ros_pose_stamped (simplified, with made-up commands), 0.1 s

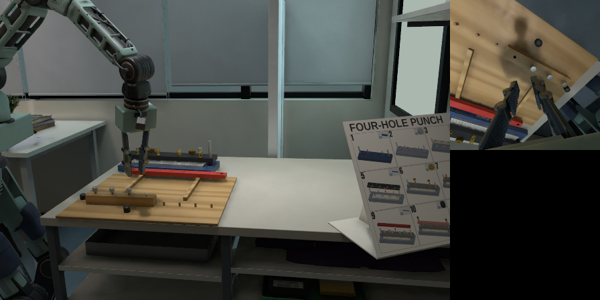R 505 -201 113, -12 21 -97, -86 -51 -1, 28. Base. Camera 684 -1317 439, 6 97 -25, 100 -7 -2
pose: {position: {x: 0.5049, y: -0.2008, z: 0.1132}, orientation: {x: -0.864, y: 0.489, z: 0.104, w: 0.062}}
gripper: {position: 0.0279}
base: {forward: 0.0000, left: 0.0000, turn_left: 0.000}

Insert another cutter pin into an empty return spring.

pose: {position: {x: 0.4905, y: -0.2194, z: 0.1032}, orientation: {x: -0.865, y: 0.485, z: 0.113, w: 0.065}}
base: {forward: -0.0001, left: 0.0000, turn_left: 0.000}
